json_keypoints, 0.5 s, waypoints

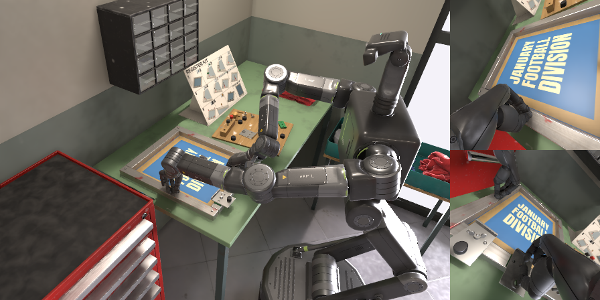R 440 -19 50, 0 0 -100, 94 -33 0, 1, tips 18 34 106, 19 56 108, 7 45 65, -10 42 57, -22 41 52. L 653 94 40, -7 15 -99, -49 86 16, 0, tips 12 -45 122, 21 -45 123, 5 -49 124, -12 -51 122, -28 -88 110. Base. Camera 336 986 975, 12 -78 -61, -98 -19 5
{"right": {"points": [440.3, -19.4, 169.5, 430.2, -15.8, 49.5, 450.3, -23.0, 49.5], "thumb": [17.8, 34.1, 106.5], "index": [18.6, 55.8, 107.8], "middle": [6.6, 45.0, 64.8], "ring": [-10.3, 42.2, 57.1], "little": [-21.6, 41.4, 52.0]}, "left": {"points": [661.7, 76.7, 158.1, 648.3, 102.9, 41.3, 658.1, 85.8, 38.1], "thumb": [12.3, -44.7, 122.4], "index": [20.6, -44.5, 123.1], "middle": [5.2, -48.9, 123.6], "ring": [-12.1, -50.7, 121.7], "little": [-27.6, -88.0, 109.6]}, "base": [0.0, 0.0, 0.000]}

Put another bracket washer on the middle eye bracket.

{"right": {"points": [440.6, -19.3, 161.5, 430.8, -16.0, 41.5, 449.7, -22.7, 41.5], "thumb": [18.1, 39.3, 104.1], "index": [19.5, 51.0, 105.0], "middle": [6.5, 44.7, 65.1], "ring": [-10.6, 41.6, 57.7], "little": [-20.7, 40.7, 52.6]}, "left": {"points": [659.8, 81.8, 139.9, 645.0, 108.6, 23.5, 655.2, 91.1, 19.9], "thumb": [21.1, -82.4, 98.2], "index": [18.6, -26.5, 112.1], "middle": [4.9, -38.3, 118.3], "ring": [-12.2, -51.2, 121.8], "little": [-27.5, -87.5, 110.1]}, "base": [-0.4, 0.1, 0.000]}
